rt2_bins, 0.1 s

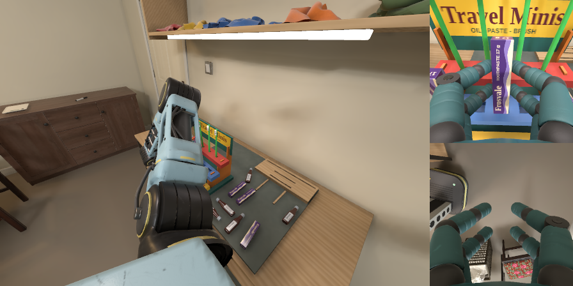R 364 -526 316, 1 -2 -100, 28 -96 2, 24, tips 19 -20 131, 19 20 131, -19 20 131, -19 -20 131. L 201 696 206, 89 35 -28, 37 -93 0, 16, tips 18 17 130, 19 -16 130, -19 -16 130, -19 16 130. Base. Head 70 34. Camera 81 84 647, 28 78 -56, 94 -34 0

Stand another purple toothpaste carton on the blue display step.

0 128 128 128 128 128 128 200 128 128 128 128 128 128 128 128 128 128 128 128 125 135 126 132 117 128 250 128 128 128 128 128 128 128 128 128 128 128 128 128 128 128 128 128
